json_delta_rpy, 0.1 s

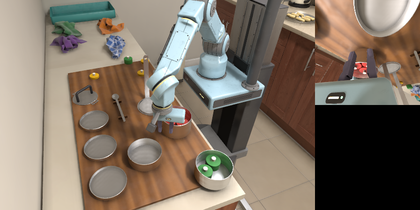R 509 403 950, 1 0 -100, 87 -50 0, 27. Base. Camera 730 971 1544, -27 -74 -62, -94 34 0

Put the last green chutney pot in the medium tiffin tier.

{"arm": {"position": {"x": 9.4, "y": -21.9, "z": -0.7}}}
